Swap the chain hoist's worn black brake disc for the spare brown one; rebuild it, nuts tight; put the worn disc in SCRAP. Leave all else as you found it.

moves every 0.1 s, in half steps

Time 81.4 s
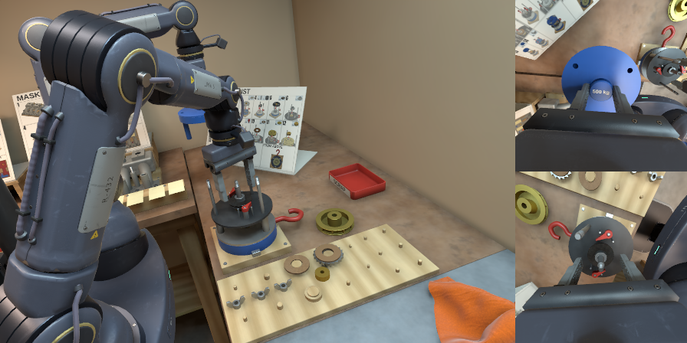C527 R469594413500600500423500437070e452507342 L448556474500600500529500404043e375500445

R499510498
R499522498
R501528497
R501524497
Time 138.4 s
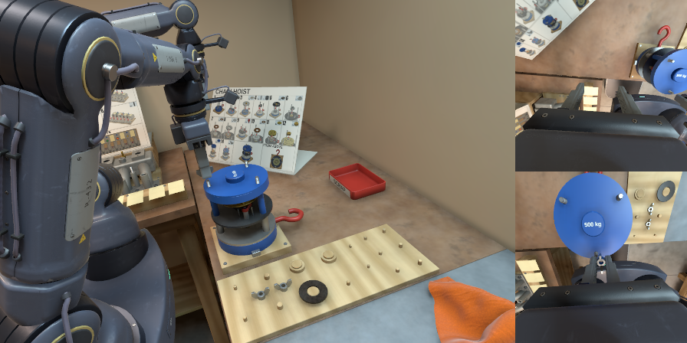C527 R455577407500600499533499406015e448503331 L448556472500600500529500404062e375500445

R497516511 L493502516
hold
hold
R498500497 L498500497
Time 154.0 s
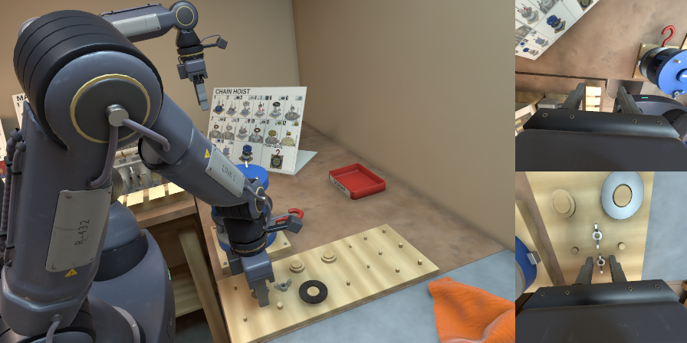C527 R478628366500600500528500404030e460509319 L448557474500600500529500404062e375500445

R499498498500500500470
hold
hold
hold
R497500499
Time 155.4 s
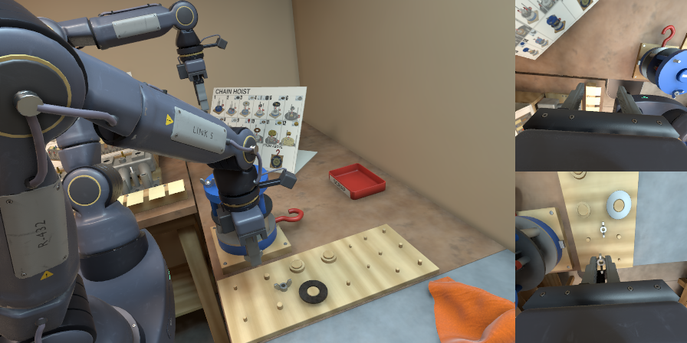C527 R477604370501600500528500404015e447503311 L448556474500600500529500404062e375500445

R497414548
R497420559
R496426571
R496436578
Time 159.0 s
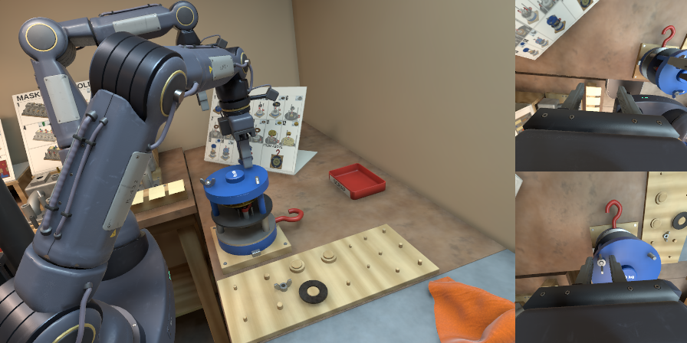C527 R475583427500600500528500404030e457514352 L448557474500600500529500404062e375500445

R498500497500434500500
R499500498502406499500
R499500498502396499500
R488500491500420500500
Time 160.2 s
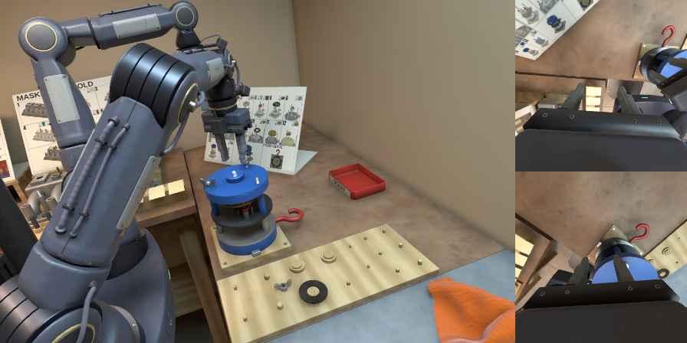C527 R469584436500600500588500453045e459519358 L448557474500600500529500404062e375500445

R538500465
R512498443
R479498438
R454498459
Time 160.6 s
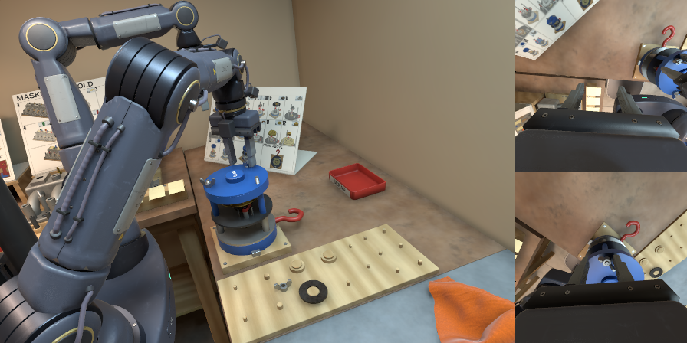C527 R472584427500600500588500453046e460516350 L448557474500600500529500404062e375500445

R447498495
R464500530
R489500554
R521498553
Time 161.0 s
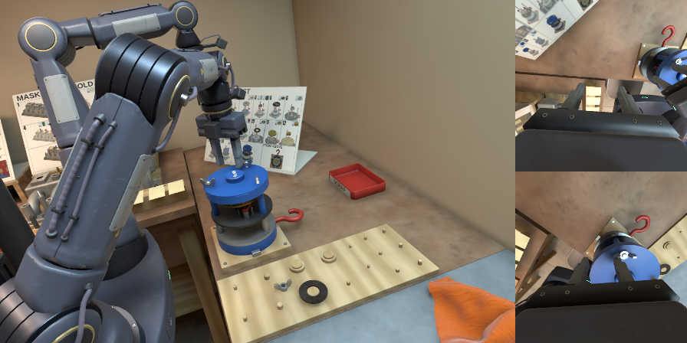C527 R465584431500600499588500452046e458516354 L448556474500600500529500404062e375500445

R545498535
R549500498
R533500461e520496466
R506498441
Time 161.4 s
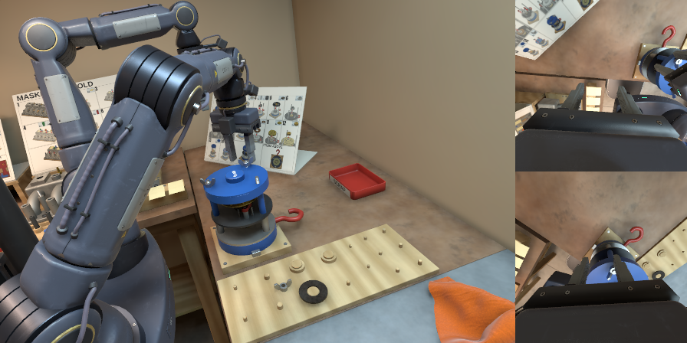C527 R473584433500600500588500453045e461519356 L448557474500600500529500404062e375500445

R476498440
R453498462
R447498500
R466500533
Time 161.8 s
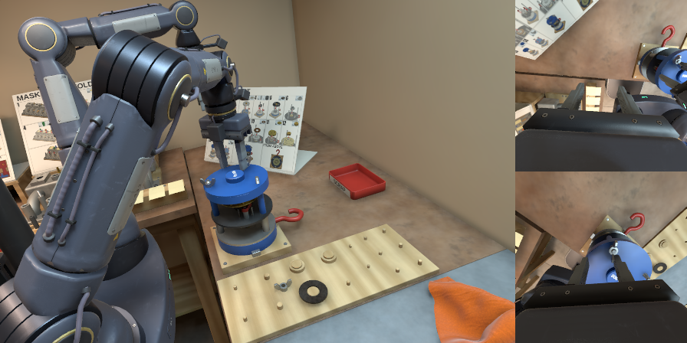C527 R467584426500600500588500453046e459514349 L448556474500600500529500404062e375500445

R492500555
R522498552
R545498532
R549500493
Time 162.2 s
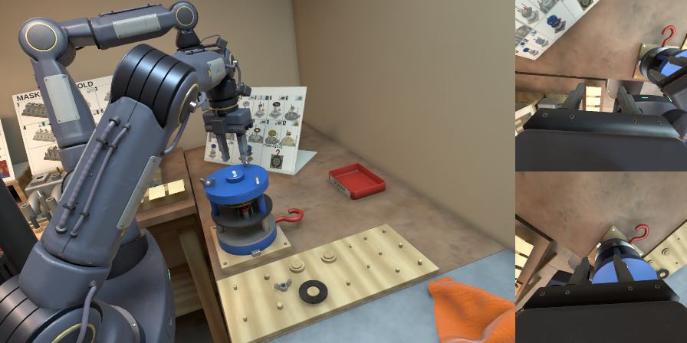C527 R470584436500600500588500453045e459520358 L448557474500600500529500404062e375500445

R531500457
R503500441
R472498442
R452498467
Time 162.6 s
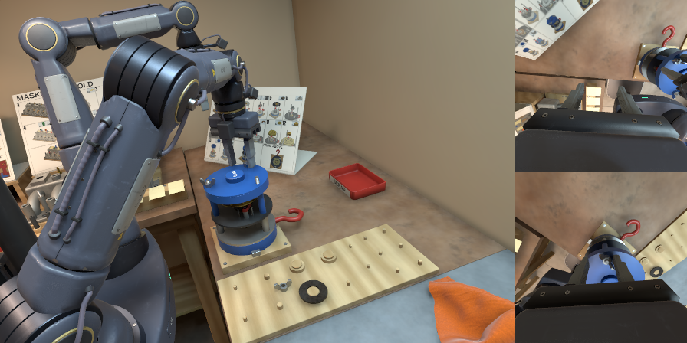C527 R471584427500600500588500453046e460515349 L448557474500600500529500404062e375500445

R447498504
R468498537e496514534
R497498557
R527500549
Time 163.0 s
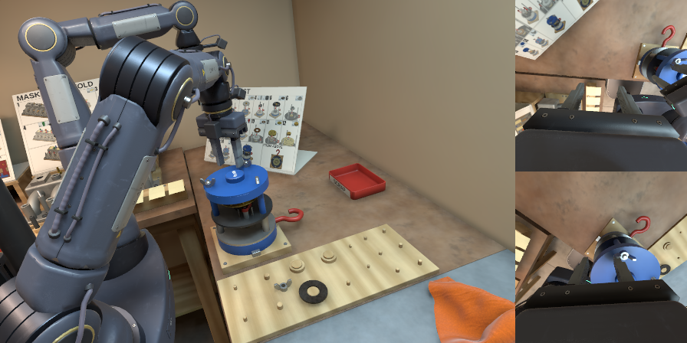C527 R465584432500600500588500452046e459517355 L448556474500600500529500404062e375500445

R547500526
R547500490
R527498455
R504498442
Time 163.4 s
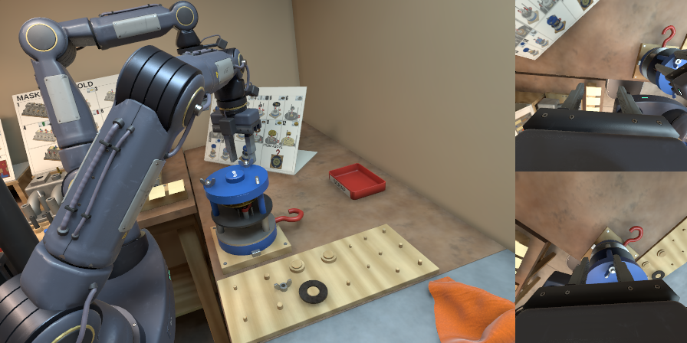C527 R473584432500600500588500453045e461519355 L448557474500600500529500404062e375500445

R480498445
R467498461
R467498482
R485498494
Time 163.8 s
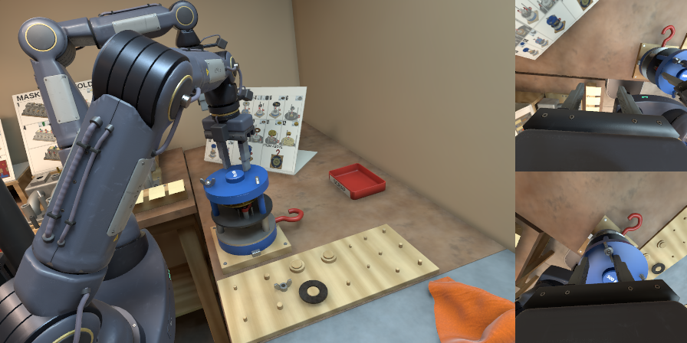C527 R469584425500600500588500453046e460514347 L448556474500600500529500404062e375500445

R515500498
R534500504
R535500513
R524498514
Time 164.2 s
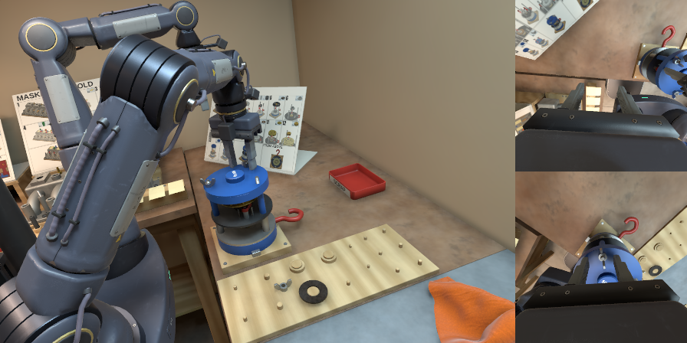C527 R474584426500600500588500453046e461516349 L448557474500600500529500404062e375500445

hold
hold
R498498497500500500460
R499498498500500500460
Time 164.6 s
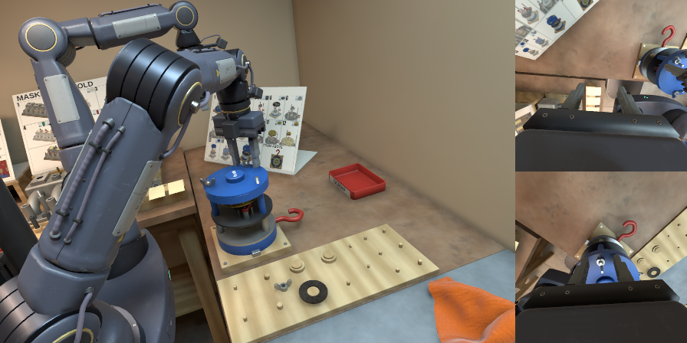C527 R475584427500600500588500453046e462517351 L448557474500600500529500404062e375500445

R499498498500500500460
hold
R498498497502500499464
hold
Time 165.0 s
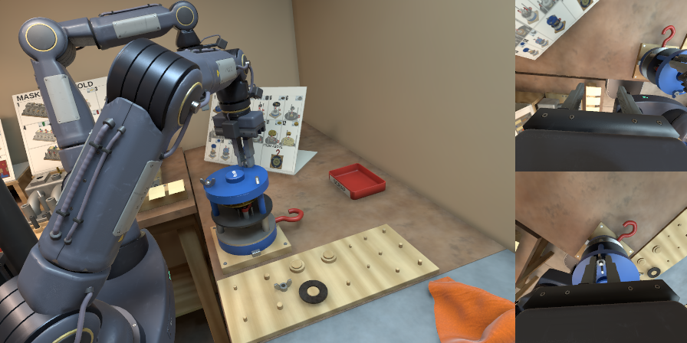C527 R475584427500600500588500453015e462517350 L448557474500600500529500404062e375500445

hold
hold
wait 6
R499498498500516500500
R499498498500536500500
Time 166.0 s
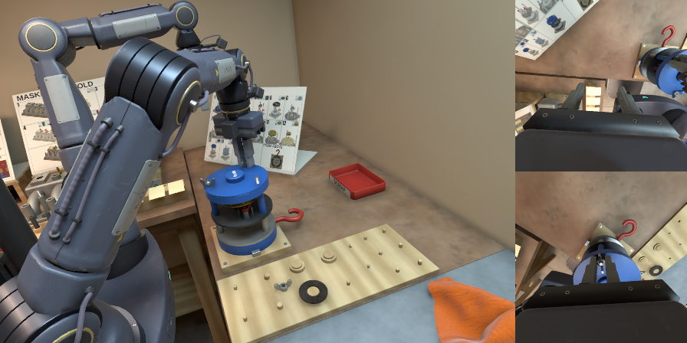C527 R475584427500600500584500445015e461517350 L448557474500600500529500404062e375500445

R499498498500564500500
R498498497500588500500e487492505
R498498497500600500500
R498498497500602500500
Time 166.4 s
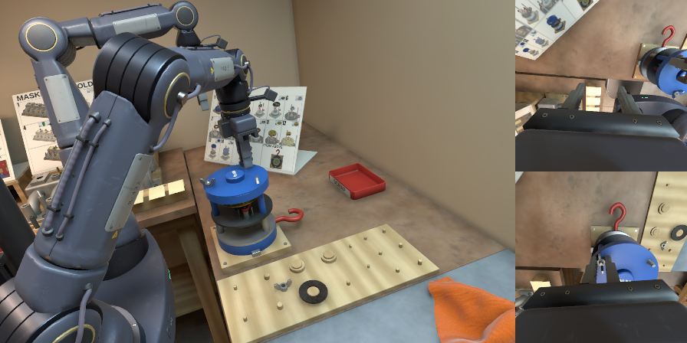C527 R475584427500600500533500405015e458515351 L448557474500600500529500404062e375500445

R499498498500594500500
R499498498500588500500
R499498498500580500500
R499498498502574499500
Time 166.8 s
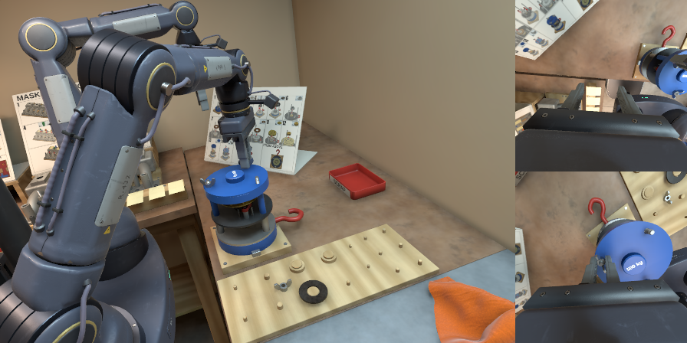C527 R475584427500600500471500404015e453513353 L448557474500600500529500404062e375500445

R499498498502572499500
R499498498500570500500
R499498498500560500500e493498504
R499498498500546500500
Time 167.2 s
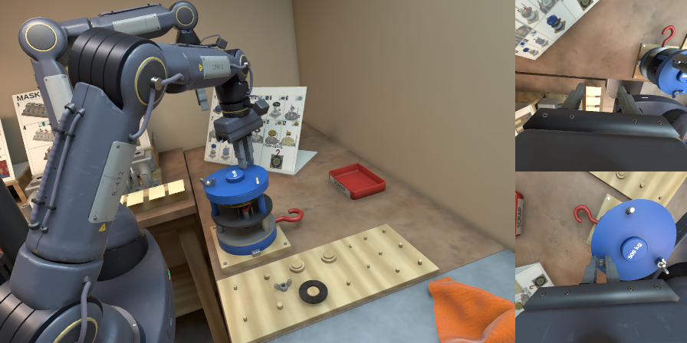C527 R475584427500600500431500427014e451512354 L448557474500600500529500404062e375500445

R499498498502526499500
hold
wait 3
R499498498500504500515
hold
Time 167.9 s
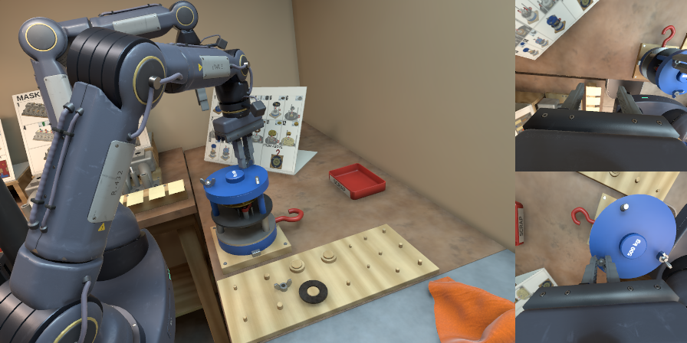C527 R475584427500600500427500432015e450511354 L448557474500600500529500404062e375500445

hold
hold
hold
hold
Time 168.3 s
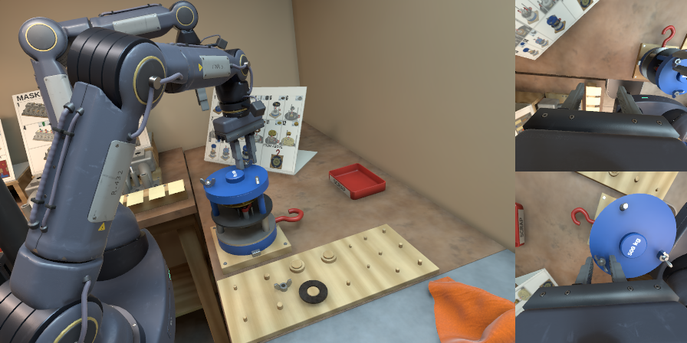C527 R475584427500600500426500433030e450511355 L448557474500600500529500404062e375500445

R498490497
R498472497
R500448491502496499500
R503426477500488500500
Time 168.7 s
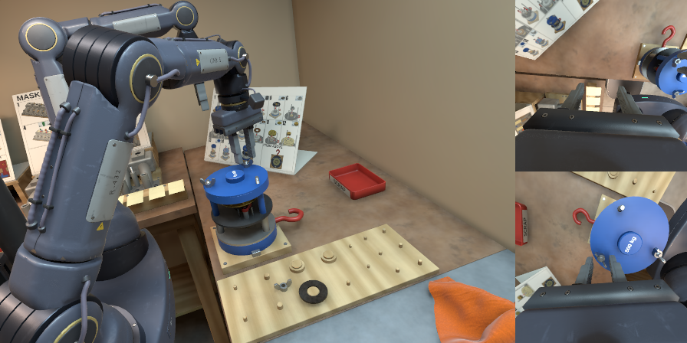C527 R476578427500600500426500432030e449510353 L448557474500600500529500404062e375500445

R507430452500480500500
R516460422500474500500
R521496403500468500500
R521522399500464500500
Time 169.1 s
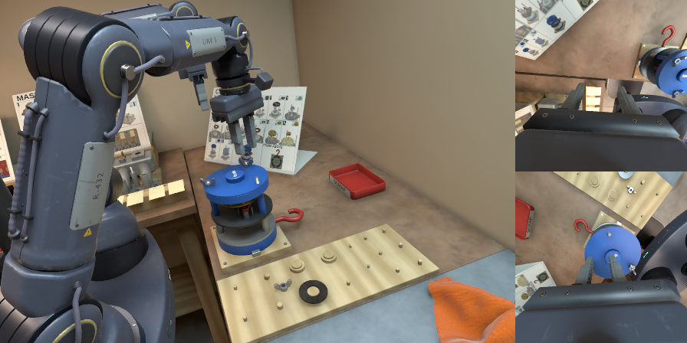C527 R479570412500600500441500420030e449505340 L448557474500600500529500404062e375500445

R519540404500460500500
R518550410500458500500
R516556415498458501500
R515564420498456501500
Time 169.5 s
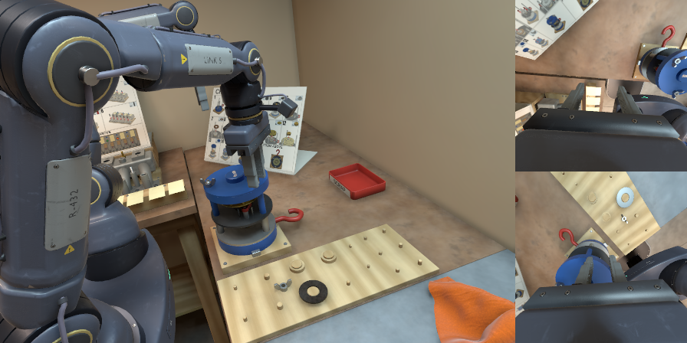C527 R484580393500600500468500405030e449503325 L448557474500600500529500404062e375500445

R515572425499456498500
R514576430499458498500
R512582436500458500500
R510588444500462500500
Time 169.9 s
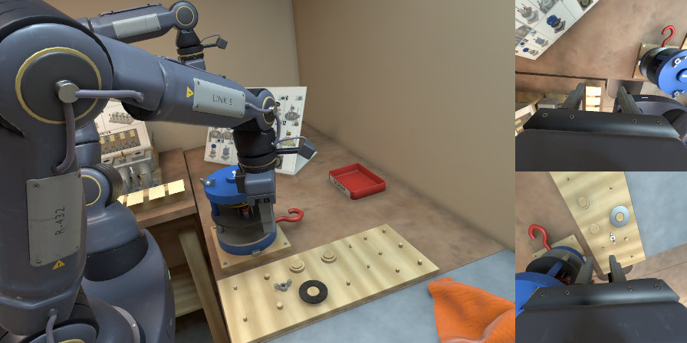C527 R487598377500600500501500400030e451504317 L448557474500600500529500404062e375500445

R509590456500466500500e536520491
R506592467500470500500
R502584476500476500500
R500558488500486500500
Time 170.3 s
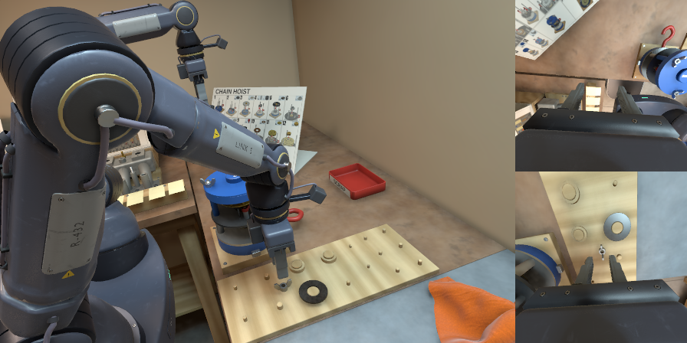C527 R489618370500600500523500403030e459509317 L448557474500600500529500404062e375500445

R499532494500492500500
R499512498
hold
hold
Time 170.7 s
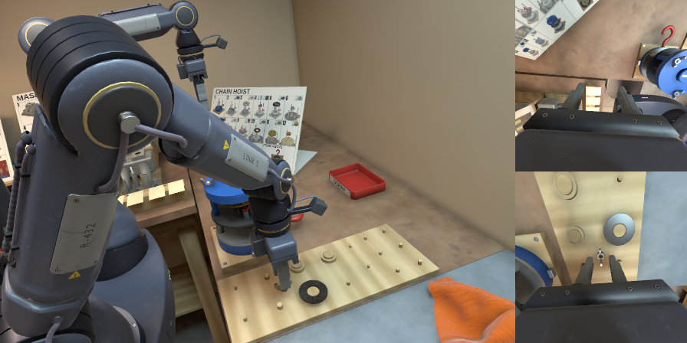C527 R489622369499600500527500404030e462510319 L448557474500600500529500404062e375500445

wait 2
R499498498
R499500498
R499510498
R499522498499502498500
R500526500
